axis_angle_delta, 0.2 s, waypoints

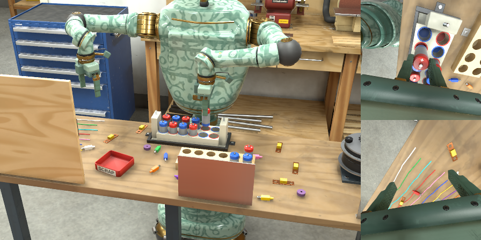R 348 -411 178, 0 0 -100, 62 78 0, 110. L 338 59 124, 0 0 -100, 100 0 0, 31. Base. Camera 1828 294 917, -85 -19 -49, -21 98 -1

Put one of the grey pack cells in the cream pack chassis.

right position: 0.0 0.0 0.0
left position: 0.0 0.0 -1.0; gripper: 0.0
